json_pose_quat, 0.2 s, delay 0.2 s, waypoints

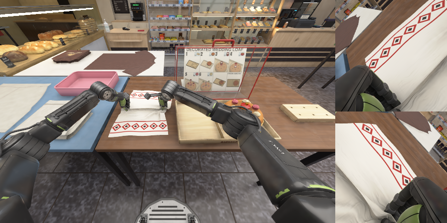R 618 34 14, 2 0 -100, 96 29 2, 0, tips 17 34 122, 20 47 124, 4 42 124, -12 47 122, -27 88 109. L 612 248 14, 2 -1 -100, -98 22 -2, 0, tips 15 -32 123, 21 -45 124, 4 -45 124, -12 -47 122, -28 -49 109. Base. Camera 102 1 480, 71 0 -70, 0 -100 0
{"right": {"position": [0.618, 0.034, 0.014], "rotation": [0.008, 0.596, 0.803, 0.005], "gripper": 0.000, "thumb": [0.017, 0.034, 0.122], "index": [0.020, 0.047, 0.124], "middle": [0.004, 0.042, 0.124], "ring": [-0.012, 0.047, 0.122], "little": [-0.027, 0.088, 0.109]}, "left": {"position": [0.612, 0.248, 0.014], "rotation": [0.005, -0.624, 0.781, -0.008], "gripper": 0.000, "thumb": [0.015, -0.032, 0.123], "index": [0.021, -0.045, 0.124], "middle": [0.004, -0.045, 0.124], "ring": [-0.012, -0.047, 0.122], "little": [-0.028, -0.049, 0.109]}, "base": [0.000, 0.000, 0.000]}

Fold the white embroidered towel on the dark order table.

{"right": {"position": [0.617, 0.033, 0.011], "rotation": [0.006, 0.598, 0.801, 0.004], "thumb": [0.019, 0.060, 0.111], "index": [0.019, 0.030, 0.116], "middle": [0.005, 0.037, 0.120], "ring": [-0.012, 0.048, 0.122], "little": [-0.028, 0.088, 0.110]}, "left": {"position": [0.613, 0.249, 0.010], "rotation": [0.005, -0.624, 0.781, -0.007], "thumb": [0.019, -0.063, 0.110], "index": [0.019, -0.029, 0.115], "middle": [0.005, -0.038, 0.120], "little": [-0.028, -0.050, 0.109]}}
